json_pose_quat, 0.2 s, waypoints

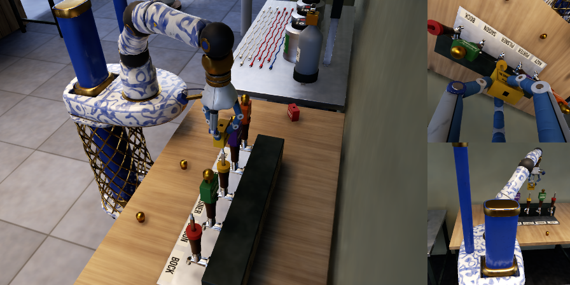R 520 -349 361, 1 0 -100, -2 100 0, 30, tips 0 -22 145, 22 13 146, -19 12 146. Base. Camera 766 -1020 941, -28 70 -66, 94 34 -4
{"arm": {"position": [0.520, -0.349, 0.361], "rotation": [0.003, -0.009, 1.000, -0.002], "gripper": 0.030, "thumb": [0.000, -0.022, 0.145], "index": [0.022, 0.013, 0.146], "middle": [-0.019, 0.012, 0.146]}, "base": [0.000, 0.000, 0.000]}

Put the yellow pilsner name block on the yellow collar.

{"arm": {"position": [0.521, -0.348, 0.350], "rotation": [0.006, -0.022, 1.000, 0.001], "gripper": 0.016, "thumb": [0.000, -0.017, 0.144], "index": [0.011, 0.008, 0.142], "middle": [-0.009, 0.007, 0.142]}}
